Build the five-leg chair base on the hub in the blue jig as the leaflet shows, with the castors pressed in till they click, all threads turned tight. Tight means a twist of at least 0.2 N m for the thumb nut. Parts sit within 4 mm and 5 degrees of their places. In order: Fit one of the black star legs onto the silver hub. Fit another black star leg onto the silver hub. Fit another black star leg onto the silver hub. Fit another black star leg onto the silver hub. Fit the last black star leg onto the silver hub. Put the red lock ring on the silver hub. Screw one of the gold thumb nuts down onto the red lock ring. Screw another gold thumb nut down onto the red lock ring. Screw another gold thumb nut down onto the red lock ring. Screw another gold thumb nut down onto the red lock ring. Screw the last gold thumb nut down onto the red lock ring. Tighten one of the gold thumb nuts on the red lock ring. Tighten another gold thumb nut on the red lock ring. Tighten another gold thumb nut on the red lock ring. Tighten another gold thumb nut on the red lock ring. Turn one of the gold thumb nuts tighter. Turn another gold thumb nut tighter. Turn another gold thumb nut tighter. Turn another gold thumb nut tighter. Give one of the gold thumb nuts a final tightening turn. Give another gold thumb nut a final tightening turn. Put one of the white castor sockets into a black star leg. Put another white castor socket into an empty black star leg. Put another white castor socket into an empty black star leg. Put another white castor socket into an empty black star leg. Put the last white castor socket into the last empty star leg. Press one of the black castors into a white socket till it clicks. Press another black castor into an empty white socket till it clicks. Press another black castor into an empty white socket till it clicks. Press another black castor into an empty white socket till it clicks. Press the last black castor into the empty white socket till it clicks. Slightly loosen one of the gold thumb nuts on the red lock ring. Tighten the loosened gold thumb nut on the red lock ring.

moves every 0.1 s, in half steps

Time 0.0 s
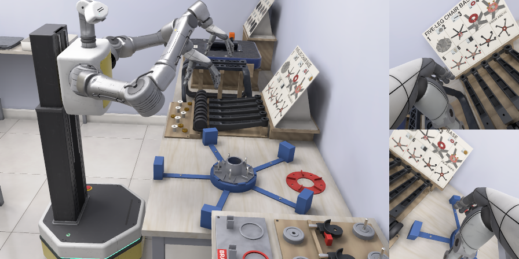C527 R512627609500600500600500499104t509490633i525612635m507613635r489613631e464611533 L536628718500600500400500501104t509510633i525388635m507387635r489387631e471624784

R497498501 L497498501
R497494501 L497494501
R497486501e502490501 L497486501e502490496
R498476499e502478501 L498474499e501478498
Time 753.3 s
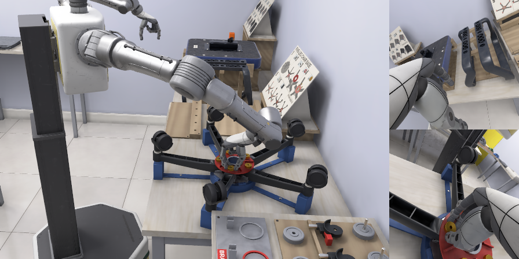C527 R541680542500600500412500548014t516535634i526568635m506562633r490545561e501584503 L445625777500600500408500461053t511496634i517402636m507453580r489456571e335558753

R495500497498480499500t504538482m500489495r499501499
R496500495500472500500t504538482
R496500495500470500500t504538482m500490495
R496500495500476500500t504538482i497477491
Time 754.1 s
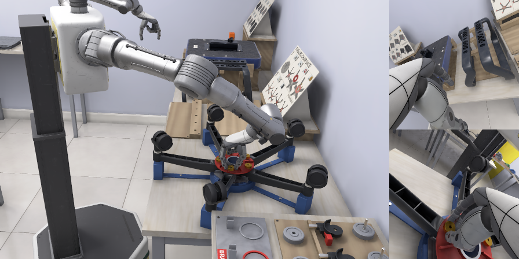C527 R541680542500600500404500528012t516536634i525569636m506561633r489546560e504584507 L445625778500600500408500461053t511496634i517402636m507453580r489456571e335558753

Rt503537482
Rt501520493i499487496m500496498
Rt500501500i501500500m500499500
Rt500499500m500501500
Ri500501500
Rt500500499i500501500m500501499
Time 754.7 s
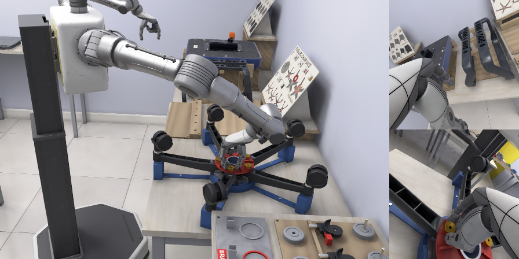C527 R541680542500600500404500527017t516533634i525570636m506563634r489546560e504584507 L445625778500600500408500461053t511496634i517402636m507453580r489456571e335558753

Ri500502500
Rt500497500i500506500m500505500r500500501
Rt499496500i500507500m501508501r500498505
Rt499496500i501506500m501509501r500499506
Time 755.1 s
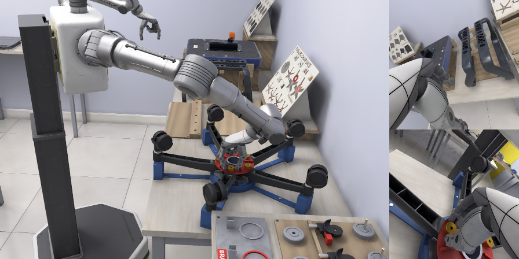C527 R541680541500600500404500527024t515530634i525573635m506568634r489546561e504584506 L445625777500600500408500461053t511496634i517402636m507453580r489456571e335558753

Rt500498500i501504500r500499506
Rm501504502r501499506
Ri501501500m501504502r501499505
Ri500499500
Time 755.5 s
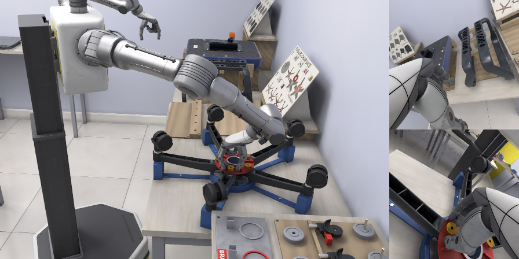C527 R541680541500600500404500527029t515528634i526577635m507571634r489544570e504584506 L445625777500600500408500461053t511496634i517402636m507453580r489456571e335558753

Ri500497500
Rt500501500i500496500m500505502
R498490499i500496500
R498472499m499505502
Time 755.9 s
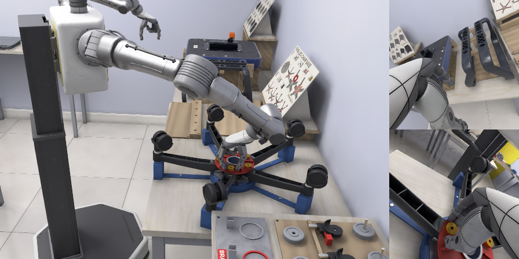C527 R541680541500600500404500527028t515529634i526574635m507572635r490544571e504584506 L445625777500600500408500461053t511496634i517402636m507453580r489456571e335558753

R490454492498492499500
R480442478495478502500m500498499
R467452461492458502500m500497499e490454492
R453476444487440502500m500497499e490462492
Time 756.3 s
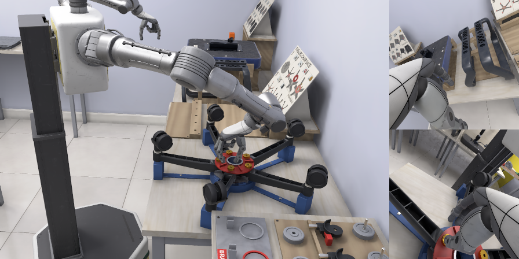C527 R537670537500600497401501511028t515529634i526572635m507574636r490544571e501576504 L445625777500600500408500461053t511496634i517402636m507453580r489456571e335558753

R443494434484428500500
R442500431483426498500
R438498430482424495500
R438498430483424493500
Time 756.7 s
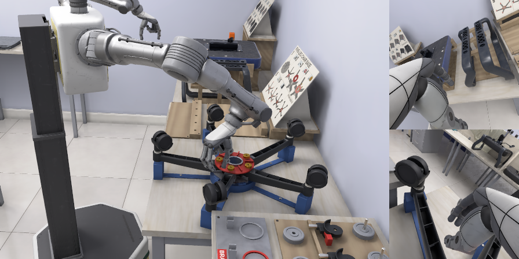C527 R525669522508599487410502457027t515529634i526572635m507573635r490544571e495569498 L445625777500600500408500461053t511496634i517402636m507453580r489456571e335558753

R438498430485426494500
R440498430486428492500
R446500436490434490500
R453500444491442491500
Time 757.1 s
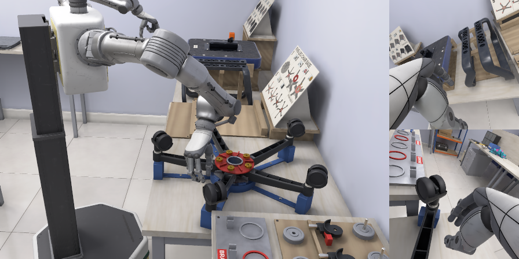C527 R514669507522597486444501417027t515529634i526572635m507573635r490544571e482563488 L445625777500600500408500461053t511496634i517402636m507453580r489456571e335558753

R461502458493456492500
R474506472496472495500
R487506486496486498500
hold
